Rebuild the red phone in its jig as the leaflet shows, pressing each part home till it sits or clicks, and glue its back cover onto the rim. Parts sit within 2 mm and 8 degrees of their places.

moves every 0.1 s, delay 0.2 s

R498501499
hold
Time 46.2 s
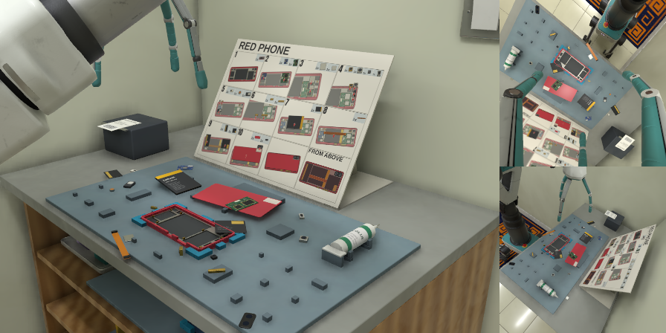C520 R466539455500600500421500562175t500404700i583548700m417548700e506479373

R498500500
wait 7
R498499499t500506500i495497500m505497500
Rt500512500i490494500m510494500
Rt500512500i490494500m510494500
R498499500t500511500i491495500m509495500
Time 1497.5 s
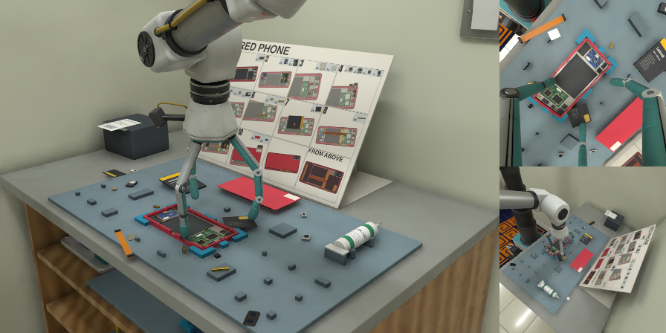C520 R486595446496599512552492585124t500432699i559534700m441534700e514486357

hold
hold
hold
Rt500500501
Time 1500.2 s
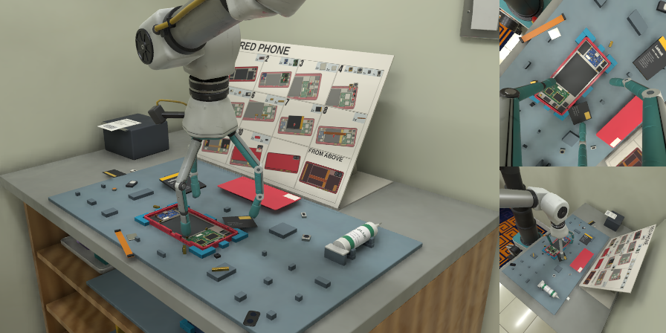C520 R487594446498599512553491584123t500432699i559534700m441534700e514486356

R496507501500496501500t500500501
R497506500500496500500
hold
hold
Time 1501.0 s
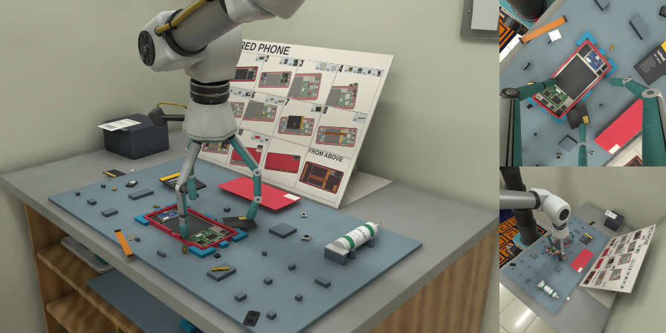C520 R485596447495599511550493586123t500432700i559534700m441534699e514487358

Rt500499501
hold
hold
Rt500499500m499501500
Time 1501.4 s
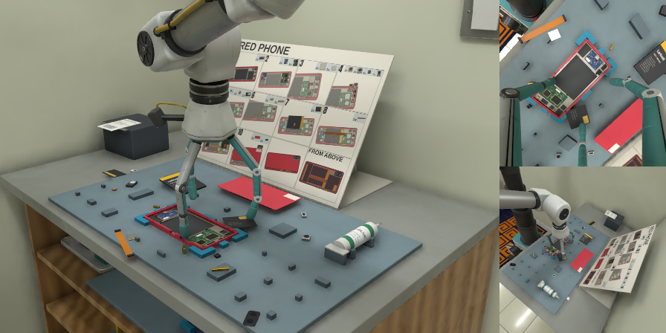C520 R485595447496599511550493586123t500432700i559534700m441534700e514487358

hold
hold
Rm499502500
hold
hold
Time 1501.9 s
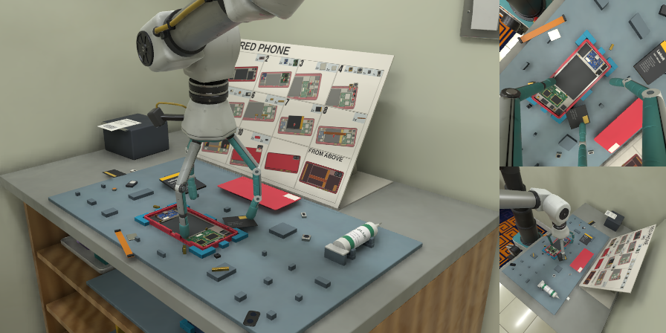C520 R485595447496599511550492586123t500432700i559534700m441533699e514487358

hold
hold
Rm498502501
R500505497
R501501497501501500500
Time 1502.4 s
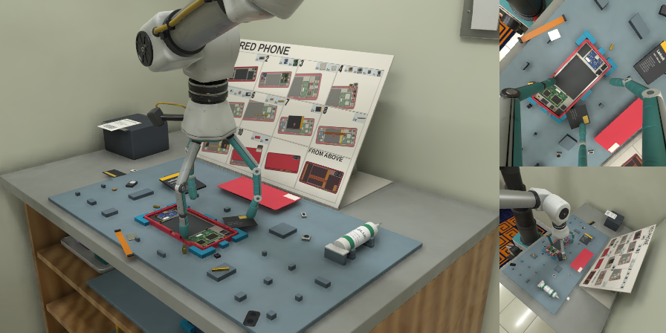C520 R485595447497599511550492586123t500432700i559534700m441534699e514487358

R502496496501503500500
R502495496501503500500m498502500
Rt500499499
Rm501499499
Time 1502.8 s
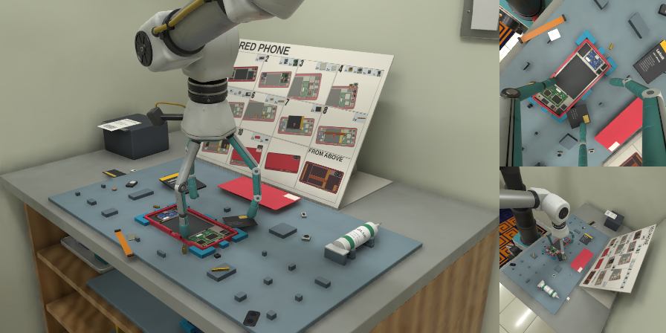C520 R486595446497599511552492585124t500432700i559534700m440535700e514487357

R498501500t500501500
R498505500
R498509500
R497509501499498500500
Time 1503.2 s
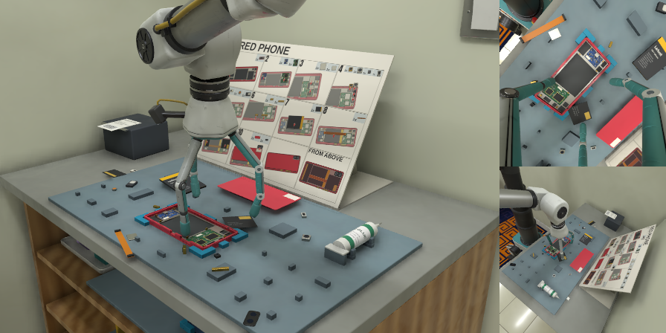C520 R487594446497599512553491584124t500431699i559534700m441535699e514486356

R496507501499496500500
R497507501
hold
R500505498501499499500t500499500
